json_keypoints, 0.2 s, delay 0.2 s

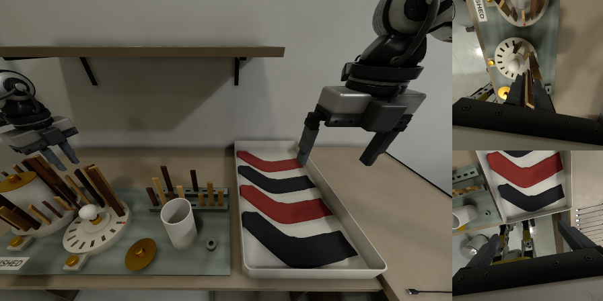R 353 -197 376, 0 0 -100, 0 -100 0, 110. L 450 463 269, 0 0 -100, 96 -30 0, 22. Base. Camera 128 2 548, 82 2 -58, 2 -100 0
{"right": {"points": [352.6, -196.6, 495.8, 352.7, -131.5, 375.8, 352.7, -261.5, 375.8]}, "left": {"points": [449.8, 463.3, 388.9, 470.3, 457.1, 269.0, 430.4, 469.4, 268.8]}, "base": [0.0, 0.0, 0.000]}

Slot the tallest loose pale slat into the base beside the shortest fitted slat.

{"right": {"points": [352.7, -196.7, 495.4, 352.7, -131.7, 375.4, 352.8, -261.7, 375.4]}, "left": {"points": [474.2, 371.7, 399.4, 494.3, 368.8, 279.3, 453.0, 374.8, 279.5]}, "base": [-0.1, 0.1, 0.000]}
